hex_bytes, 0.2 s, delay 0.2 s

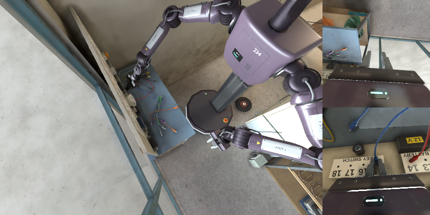R -288 1018 488, -56 77 -30, 48 1 -88, 11. L 265 960 82, -26 96 -15, 50 0 -87, 30. Base. Camera 1125, -4 95 32, 100 4 0

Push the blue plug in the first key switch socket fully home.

7F47FD7FC7DB8BC7B8FFF7FD801803800800800BA9800800800
